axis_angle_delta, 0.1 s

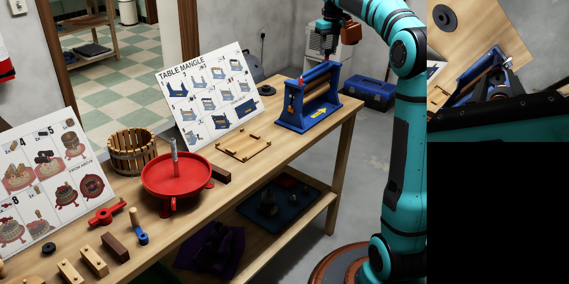R 609 -422 227, 0 0 -100, -44 -90 0, 41. Base. Camera -119 894 765, 61 -57 -55, -70 -71 -4

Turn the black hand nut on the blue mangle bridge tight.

position: 0.0 0.0 0.0; rotation: -0.10 -0.11 0.99 1.3; gripper: 4.6
base: 0.0 0.0 0.0
